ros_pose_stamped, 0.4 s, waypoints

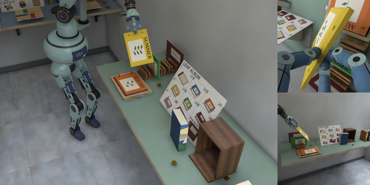R 535 84 319, 52 -41 -75, -49 58 -65, 1, tips 0 -12 145, 5 4 144, -4 4 145. Base. Camera 1644 -1312 1198, -49 63 -61, 79 61 0
pose: {position: {x: 0.5350, y: 0.0841, z: 0.3190}, orientation: {x: -0.341, y: 0.872, z: -0.302, w: 0.179}}
gripper: {position: 0.0007}
thumb: {thumb_x: 0.0000, thumb_y: -0.0124, thumb_z: 0.1454}
index: {index_x: 0.0055, index_y: 0.0042, index_z: 0.1439}
middle: {middle_x: -0.0039, middle_y: 0.0043, middle_z: 0.1453}
base: {forward: 0.0000, left: 0.0000, turn_left: 0.000}

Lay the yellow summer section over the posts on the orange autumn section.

pose: {position: {x: 0.5154, y: 0.0242, z: 0.1679}, orientation: {x: -0.368, y: 0.745, z: -0.496, w: 0.252}}
gripper: {position: 0.0367}
thumb: {thumb_x: 0.0000, thumb_y: 0.0165, thumb_z: 0.1251}
index: {index_x: -0.0257, index_y: -0.0151, index_z: 0.1123}
middle: {middle_x: 0.0283, middle_y: -0.0166, middle_z: 0.1112}
base: {forward: -0.0001, left: 0.0001, turn_left: 0.000}
